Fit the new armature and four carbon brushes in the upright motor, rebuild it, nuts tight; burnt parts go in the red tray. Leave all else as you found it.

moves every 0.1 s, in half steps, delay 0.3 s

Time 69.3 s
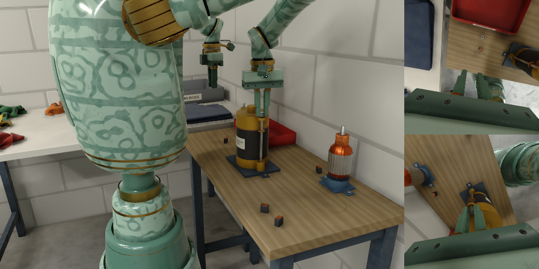C520 R540566476500600500402500482012e554473417 L507559549500600500531500405023e457483597

R502498500498384502500
R502498500498384500500
R502498500500398500500
R502498500498418500500
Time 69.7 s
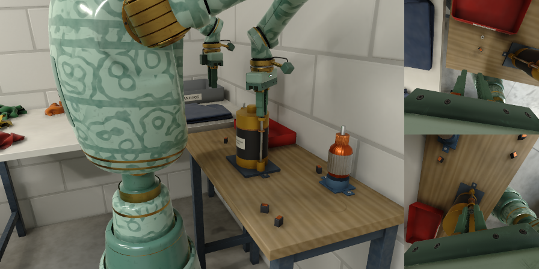C520 R540566476500600500452500412012e553470418 L507559549500600500531500405023e457484597

R502498500498452500500
hold
hold
hold
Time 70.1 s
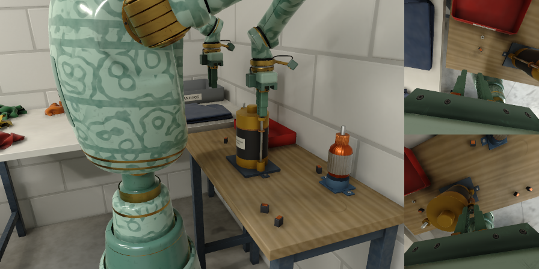C520 R540566476500600500525500403012e553469419 L507559549500600500531500405023e457484597

R502498500500534498511
R502498500502570498500
R502498500502596500500e502502496
R500500498500612500500
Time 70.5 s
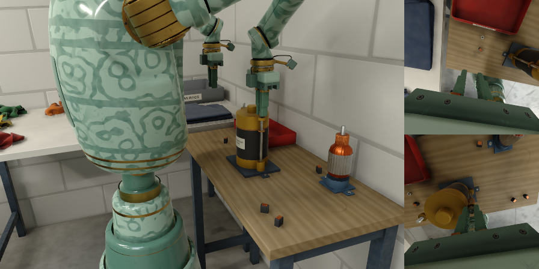C520 R540566476500600500532500405012e553469419 L507559549500600500531500405023e457484597

R498500498500618498500
R498500500502618498500
R500498500502618500500
R500498498502620500500
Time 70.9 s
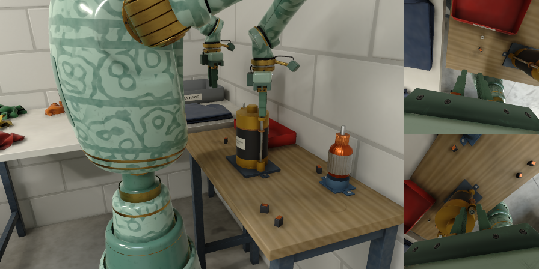C520 R540566476500600500467500406023e553469418 L507559549500600500531500405023e457483597

R500500498502620498500e503508494
R498500500500618498500
R498500500500618500500
R498500500502620500500
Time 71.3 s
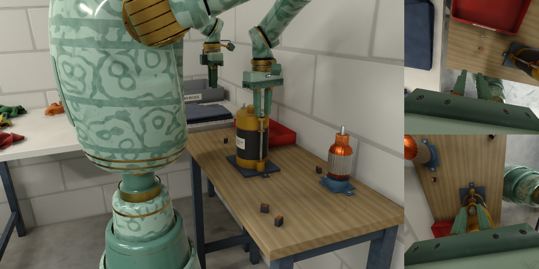C520 R540566476500600500406500467023e554472416 L507559549500600500531500405023e457484597

R500500500502620498500
R500500498500618498500e503510496
R498498500500618500500
R498498500502618498500
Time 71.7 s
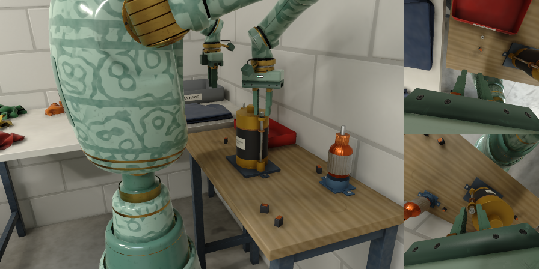C520 R540566476500600500415500553023e555475415 L507559549500600500531500405023e457484597

R500500498502620498500
R500500500502616500500
R498500500500602500500e503516496
R498500500500582500477
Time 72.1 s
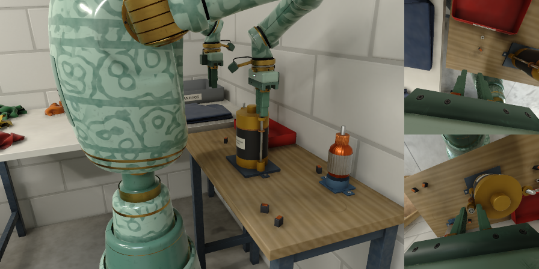C520 R540566476500600500489500599023e556478414 L507559549500600500531500405023e457484597

R498500500500542500500
R500498500500504500500
R500498500500466500500
R500500498500434500500
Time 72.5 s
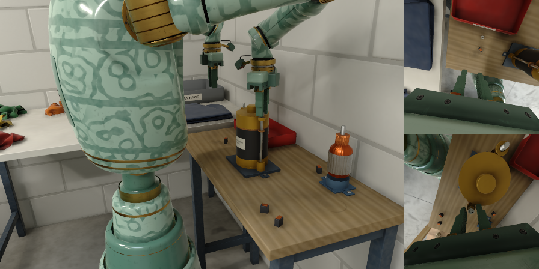C520 R540566476500600500561500580023e557482412 L507559549500600500531500405023e457484597

R500500498500408500500
R500498500500394500500e495476509
R500498500498386500500
R500498500498384500500
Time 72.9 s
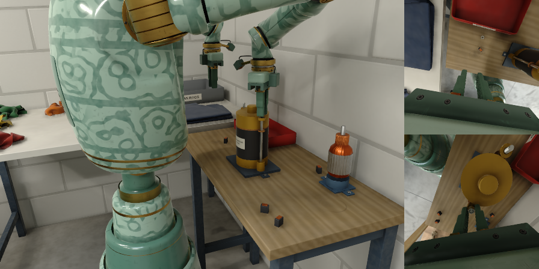C520 R540566476500600500543500590013e557481412 L507559549500600500531500405023e457484597

R500498500500384500500
R500498500500386500500
R500498498498384500500
R502498498498384500500
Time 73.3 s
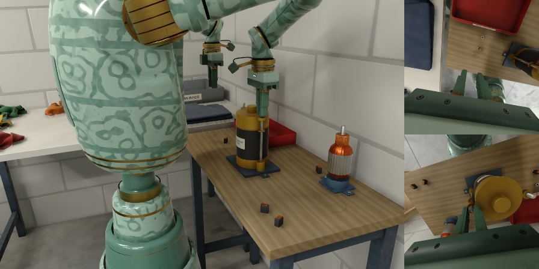C520 R540566476500600500462500592013e556477414 L507559549500600500531500405023e457484597

R502498498498384500500
R502498498500384500500
R502498500500386500500
R502498500498384500500
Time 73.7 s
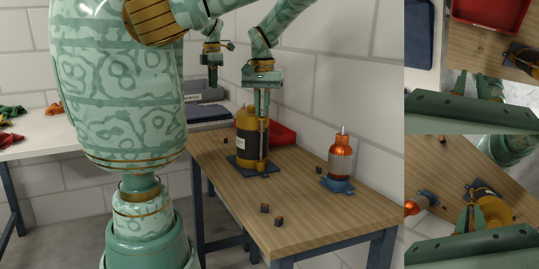C520 R540566476500600500405500530013e555474416 L507559550500600500531500405023e457484597

R502498500498384500500e493480509
R502498500498386500500
R502498500498386500500
R502498500498384500500
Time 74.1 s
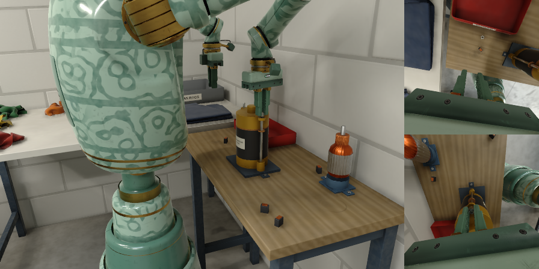C520 R540566476500600500416500446012e554472417 L507559549500600500531500405023e457484597

R502498500498384500500
R502498500498388500500
R502498500498400500500
R502496500498420500500
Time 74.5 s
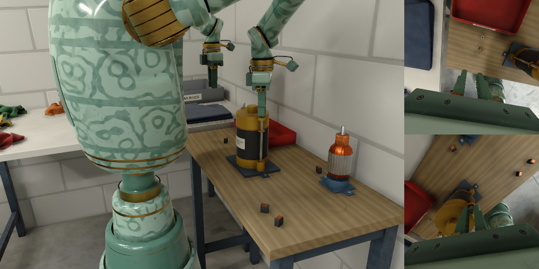C520 R540566476500600500487500401012e553469419 L507559549500600500531500405023e457483597

R502492500500454500500
R502488500500484500500
hold
hold
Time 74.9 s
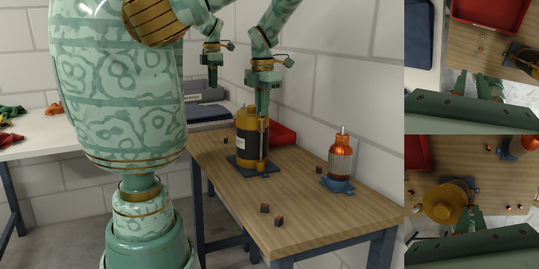C520 R540566476500600500557500418012e552468420 L507559549500600500531500405023e457483597

hold
R502482500 L510498481
R500466498 L521498457500500500508
R499466488 L532498434
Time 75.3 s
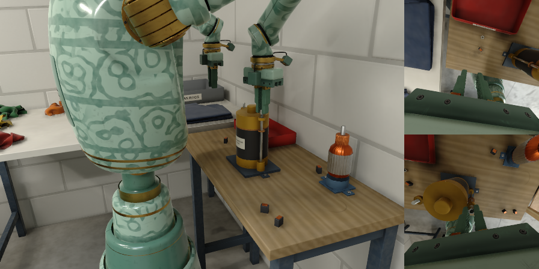C520 R540565476500600500563500422012e552467419 L507559549500600500531500405023e457483597

R493478475 L540496417500500500505
R489502457 L545496406
R487528443 L547496404500500500506
R487558441e516534468 L549496402
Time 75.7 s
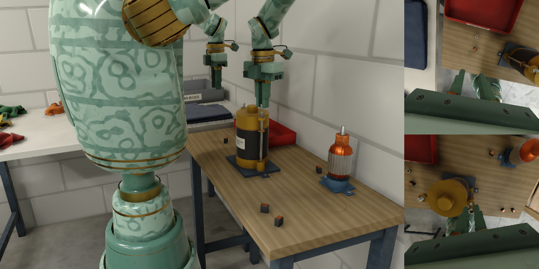C520 R540559475500600500563500422012e551463417 L511559541500600500531500405031e467481593

R485578443e526572467 L549494404498500498505
R485586445e531596452 L547496404
R486586447e523604443 L547496404498500498507
R485588445e513606440 L545496408
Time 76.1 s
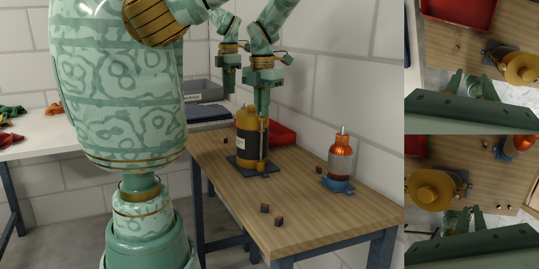C520 R538565464500600500563500422012e552466409 L522558520499600501530501405042e489478579

R485588445e501604443 L540498417
R485586445e494584452 L529508440
R486584449500498500500e489574457 L518520464
R489572459e485566461 L508526485
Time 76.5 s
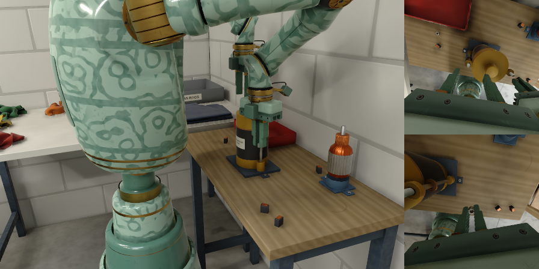C520 R535584453500600500562500422012e557488398 L532558500500600500530500405054e504477561

R492558471e487550475 L503526496
R496546482 L500526500500500500500
R497536490 L498524500
R498530496 L498518500
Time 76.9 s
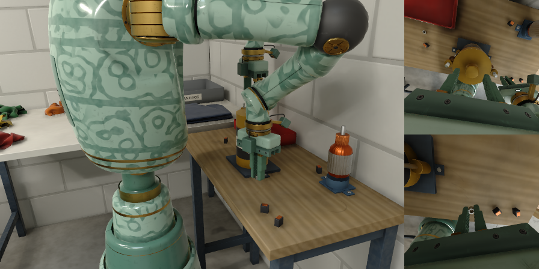C520 R532602442500600500563500422012e555505388 L537561491500600500530500405054e510480552

R498526498 L500510502
R498516500
hold
hold
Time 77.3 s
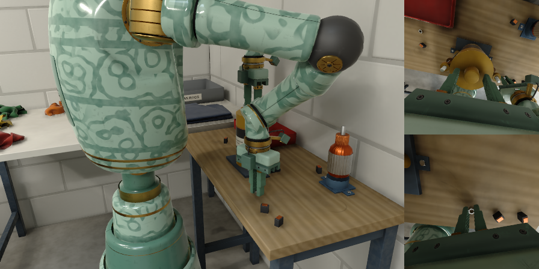C520 R532611439500600500563500422012e554511387 L537567490500600500530500405054e511484552

L498500500500500500460
L498500500500500500460
L500498500500500500463
hold
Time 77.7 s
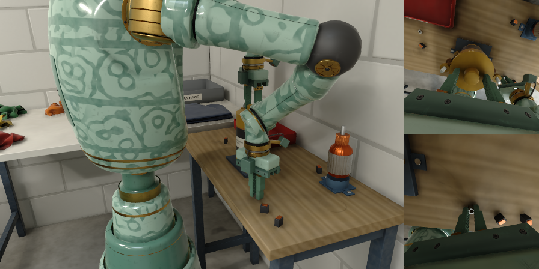C520 R532613439500600500563500422012e553513388 L537567491500600500530500405054e511484552

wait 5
L498496500
hold
hold
R500502500500500500511 L500476500
L500456500
L500446500
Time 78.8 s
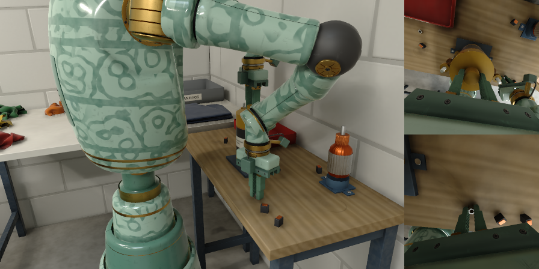C520 R532613439500600500563500422012e554513388 L537567491500600500530500405033e511484552

L498442498
L500440498
L500444502
L493454513
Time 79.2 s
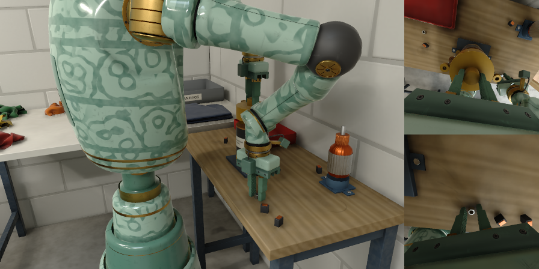C520 R532614439500600500563500422023e554513388 L537560491500600500530500405033e509479552

R500496500 L481466528
R500482502 L466482552
R498468504 L454492574
R500452514500504500500 L446500587
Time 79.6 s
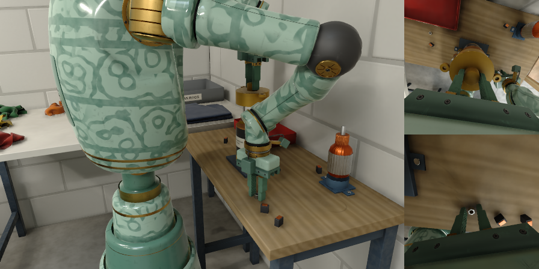C520 R532614439500600500563500422023e553513388 L536549492500600500530500405033e507472554

R501438526500506500500 L443506593
R501426544500508500500 L444522591
R503418558500512500506 L446542587
R504416564500512500500 L451562578
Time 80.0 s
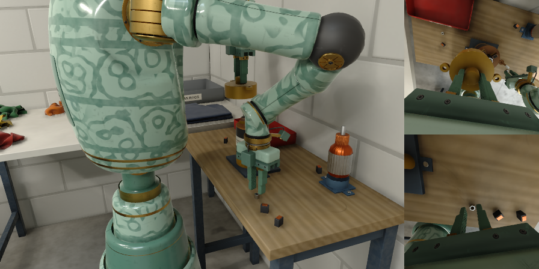C520 R532607441500600500562500421023e554509387 L527547506500600500530499405033e497469568

R504416564500512500500 L456572568
R506416564500514500500 L459576563
R505416562500512500506 L459578563
R504416564500512500500 L459578563
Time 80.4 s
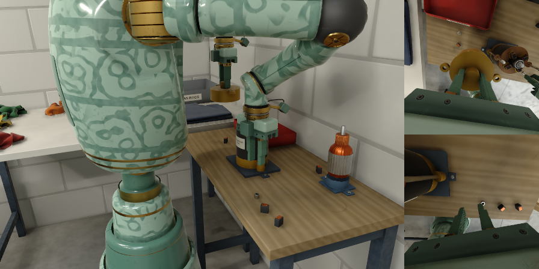C520 R533590452500600501556500417029e557499394 L516556525500600500530500405033e482476584

R504418564500512500500 L459576563
R505426572500514500500 L459576565
R505440578500516500508 L461576561e430554520
R506466582500516500500 L466570552e443546513
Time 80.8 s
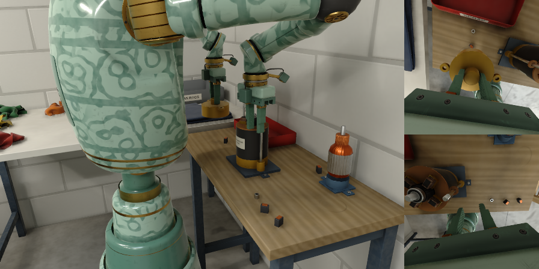C520 R534571465500600500548500412035e558489403 L508574539500600500530500405033e469489593

R506490580500516500500 L473562544
R503510558502512500500 L483548528
R502518530502506500500 L491536513e488526499
R501514510 L496528502
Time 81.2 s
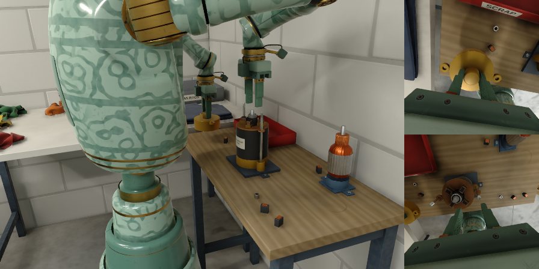C520 R535559482500600500538500407043e557483417 L499591552500600500530500405033e456500598

L496526500
L498514500
hold
L500496498
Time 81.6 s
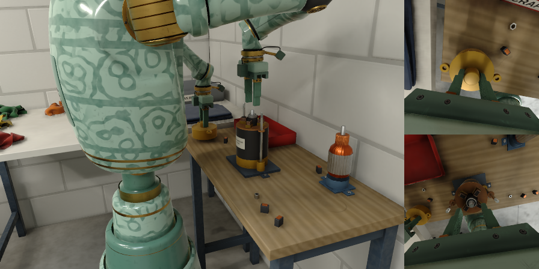C520 R535561491500600500532500405043e556486425 L497601557499600500530500405033e453506598

R500500498
hold
hold
L500500500500500500514
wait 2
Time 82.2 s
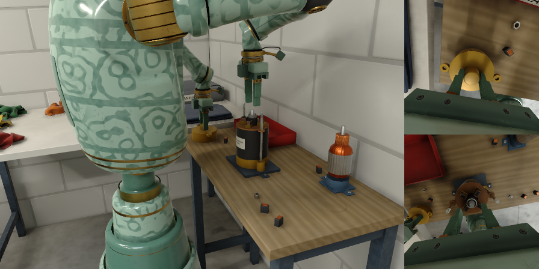C520 R535561491500600500532500405043e556486424 L497603557500600500530500405033e453507597

hold
R500510500 L498488500
R500530498 L498466498
R498542498 L503444496500508500500
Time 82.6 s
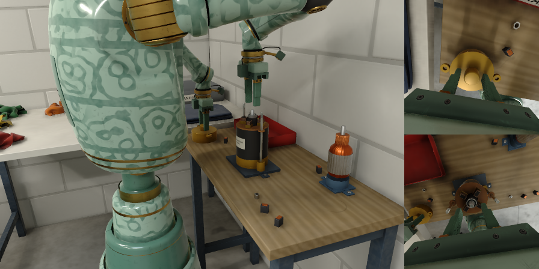C520 R535561491500600500532500405043e556486424 L497603557500600500530500405047e454507597

R498542498 L511428493500522500500
R500530500 L521412487500540500500
R500518498500500498500 L526400481500558500500
R500508498 L532394478500568500500
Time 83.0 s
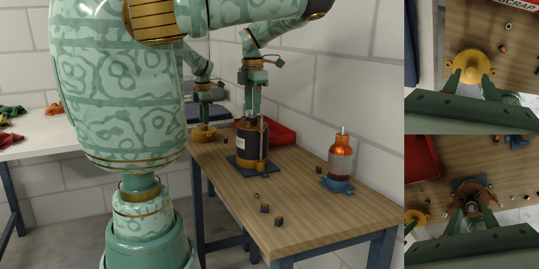C520 R535568491500600500532500405043e556489425 L497594556500600500526500403047e451504598

L532394478500570500500
L528406481498562500500
L520428485498546502500
R498498500500500500460 L513456490500528502500
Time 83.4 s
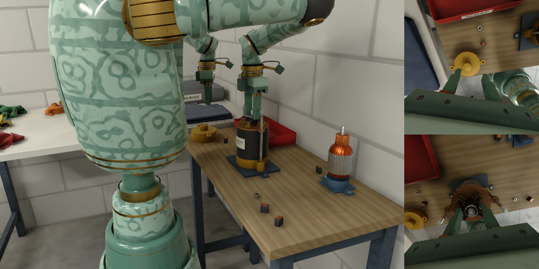C520 R535572491500600500532500405043e556492426 L503572552501600500483500401047e452496598

R498498500500500500460 L505482495500512500500
R500500500500500500473 L502496498500504500500
hold
hold
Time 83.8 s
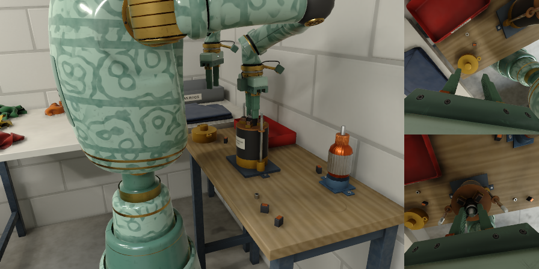C520 R535572491500600500532500405027e556492426 L507559550500600500455500411047e455489598

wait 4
L500502500
hold
hold
hold
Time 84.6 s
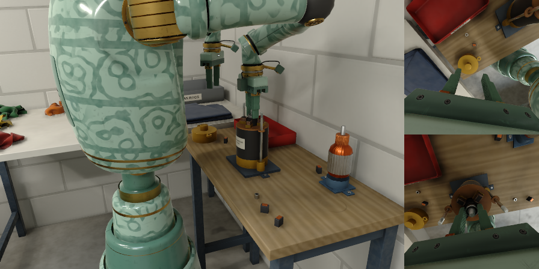C520 R535572491500600500532500405026e556492426 L507559550500600500454500411047e456489598

R500492498
R500484498
R498474500 L498498498
R498466502
R498462500
R498462500
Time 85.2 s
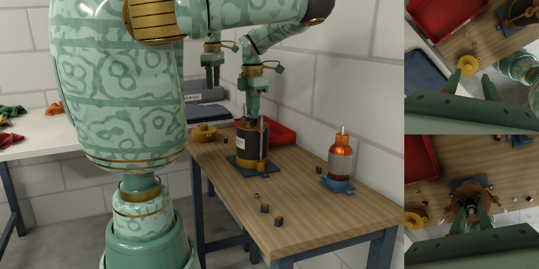C520 R536571490500600500532500405026e556492426 L508559550500600500454500411047e456489598

R498464500
hold
R500502498
R502510498
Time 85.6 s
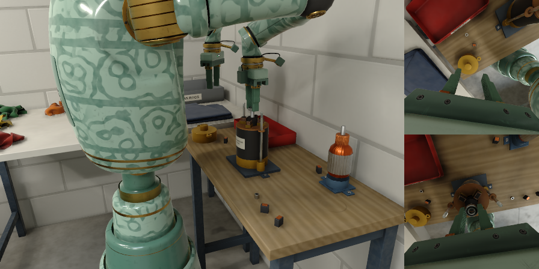C520 R535565491500600500532500405026e556488425 L508559550500600500454500411047e456489598

hold
R500498498 L502498496
R502480496 L508498481e522488495
R507466487 L515500460500500500495
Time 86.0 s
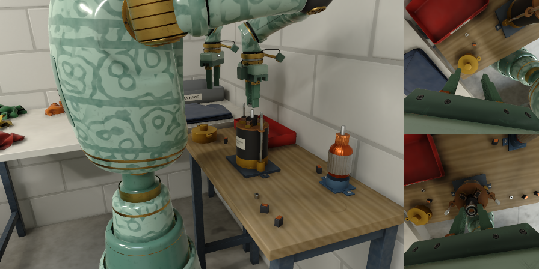C520 R535563491500600500532500405026e556487425 L507559550500600500454500411047e456489598

R520470465 L525500437
R534484444 L532500418
R546494426500502502500 L539500407
R549502420 L541502402500500500492
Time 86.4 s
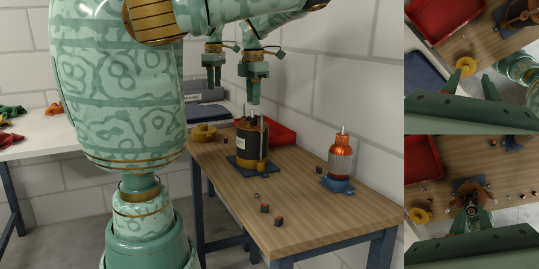C520 R536560489501600500532500405026e556484423 L509559545500600500454500411042e461488596

R542512431 L539502403
R534522444 L537500403500500498492
R532542448 L537500405
R533560442 L539502407
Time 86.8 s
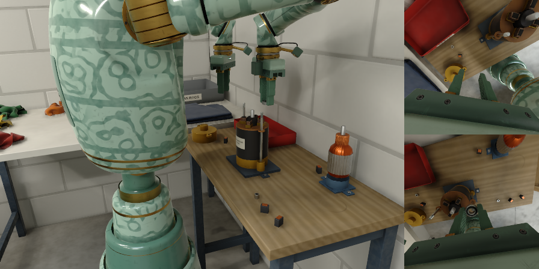C520 R545558475500600501532501405026e557482407 L517560526499600500454500411034e483485586

R537570437 L536510413
R539574437 L529520426
R537574437 L519538453
R537572437 L510554479
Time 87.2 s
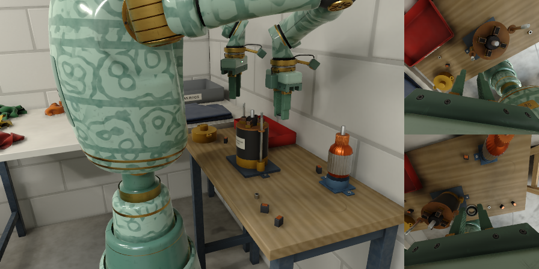C520 R553567463500600500532500405026e557487395 L526560505500600501454501411026e500484569

R537572437 L503552494
R537572437 L500542500
R537572437 L500526500
R535570439 L500512500
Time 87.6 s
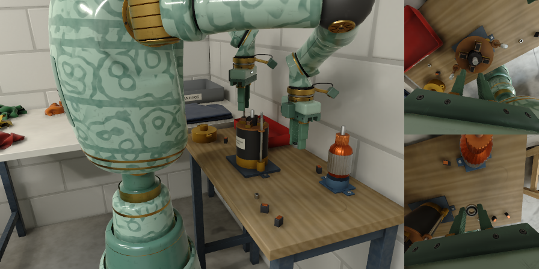C520 R562584449500600501531501405026e555495385 L530568494500600501454500411026e508490558

R530564450
R522556463
R514544478
R507534489
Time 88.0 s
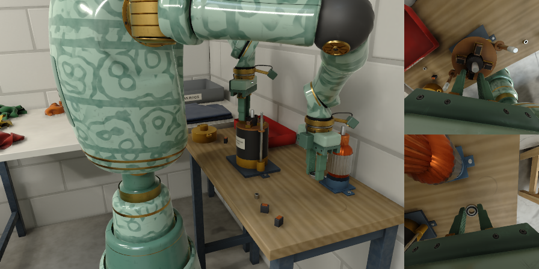C520 R570600435500600501531501405026e552503379 L530575494500600500454500411026e509494558

R503528496 L498500500
R500526498
R498516500
R500504500
